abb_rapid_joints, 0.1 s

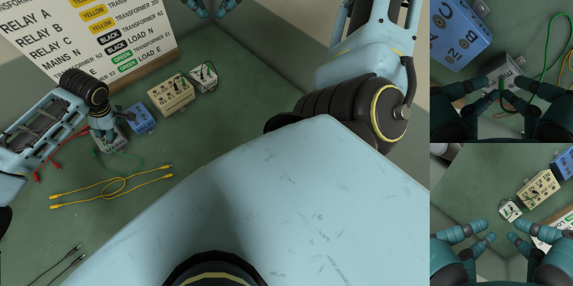R joints 118 65 -100 98 104 -104 -13, 459 -333 330, 0 -1 -100, 68 73 -1, 33, tips 19 -24 109, 19 24 109, -19 17 131, -19 -17 131. L joints 70 16 -84 82 55 -94 25, 527 70 90, 20 22 -96, -77 64 -2, 32, tips 19 24 109, 19 -24 109, -19 -9 129, -19 8 129. Torso joints 771. Base. Head -40 68. Camera 98 -39 596, 29 -24 -93, -64 -76 0
T_ROB_R: MoveAbsJ [118.3,64.8,-99.8,98.2,103.9,-104.1,-13.2], vmax, fine, tool0;
T_ROB_R: g_MoveTo 32.5;
T_ROB_R: Set_thumb [18.6,-24.3,108.9];
T_ROB_R: Set_index [18.6,24.4,109.3];
T_ROB_R: Set_middle [-18.6,16.9,130.8];
T_ROB_R: Set_ring [-18.6,-16.5,130.7];
T_ROB_L: MoveAbsJ [70.5,16.5,-83.7,81.9,55.4,-94.2,24.9], vmax, fine, tool0;
T_ROB_L: g_MoveTo 32.0;
T_ROB_L: Set_thumb [18.6,23.9,109.4];
T_ROB_L: Set_index [18.6,-24.2,109.2];
T_ROB_L: Set_middle [-18.6,-9.1,129.1];
T_ROB_L: Set_ring [-18.6,8.5,128.9];
Set_torso [771.3];
Set_base [0.0,0.0,0.0];
Set_head [-40.1,67.6];

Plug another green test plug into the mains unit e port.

T_ROB_R: MoveAbsJ [118.3,64.7,-99.9,98.1,103.9,-104.1,-13.3], vmax, fine, tool0;
T_ROB_R: Set_index [18.6,24.5,109.4];
T_ROB_R: Set_middle [-18.6,16.8,130.8];
T_ROB_R: Set_ring [-18.6,-15.7,130.0];
T_ROB_L: MoveAbsJ [70.3,16.5,-83.8,81.7,55.3,-94.0,24.8], vmax, fine, tool0;
T_ROB_L: g_MoveTo 31.9;
T_ROB_L: Set_thumb [18.6,24.0,109.5];
T_ROB_L: Set_index [18.6,-24.4,109.3];
T_ROB_L: Set_middle [-18.6,6.3,121.4];
T_ROB_L: Set_ring [-18.6,-6.9,121.0];
Set_base [0.0,-0.1,0.0];
